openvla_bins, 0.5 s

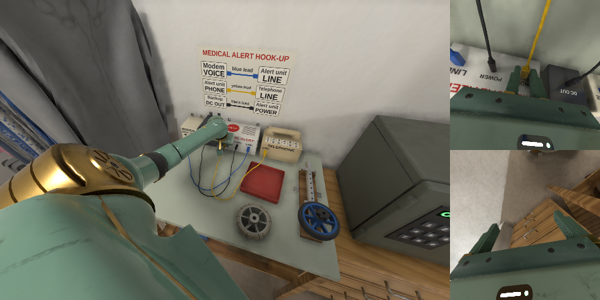R 451 530 363, 0 73 68, -69 -49 53, 110. L 0 -31 844, 15 29 94, -96 -20 21, 19. Base. Head 47 43. Camera 1410, 0 -73 -68

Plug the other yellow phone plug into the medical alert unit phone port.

128 128 128 128 128 128 255 125 124 112 128 128 128 55 128 128 128 128 128
